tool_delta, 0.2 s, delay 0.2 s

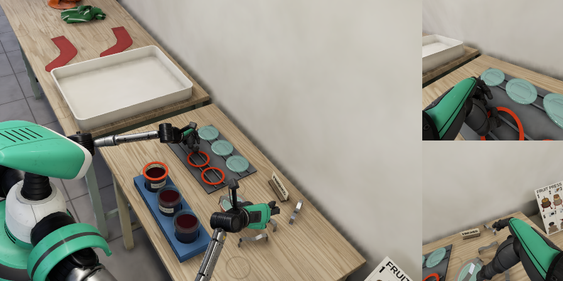R 190 992 788, 2 65 76, 100 0 -3, 96, tips 15 -12 123, 24 105 124, 7 107 125, -10 40 66, -21 39 60. L 5 1141 1203, 54 84 -4, -7 0 -100, 10, tips 18 -29 106, 18 -64 108, 6 -43 74, -10 -40 66, -22 -39 59. Base. Camera 1186, 3 68 74, 100 -5 0

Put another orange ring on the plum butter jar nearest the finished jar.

R500500500t500500500i500500500m500500500r500500500l500500500 L499500504500500500501t500500500i500500500m500500500r500500500l500500500 B500500500
